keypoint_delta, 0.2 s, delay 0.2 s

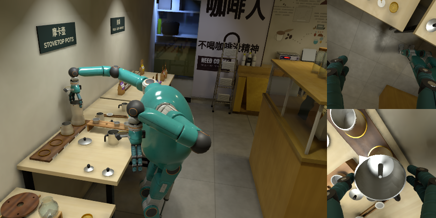R -608 704 1692, -1 100 0, -73 -1 69, 101, tips 0 -60 146, 12 58 146, -12 58 147. L -92 623 904, 0 100 -1, -23 1 97, 126, tips 0 75 145, 12 -74 147, -12 -74 147. Base. Camera 1734, 2 39 92, 100 -5 0

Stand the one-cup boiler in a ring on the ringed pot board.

R500484500496501503503501497t500500500i500500500m500500500 L500500500 B500500500
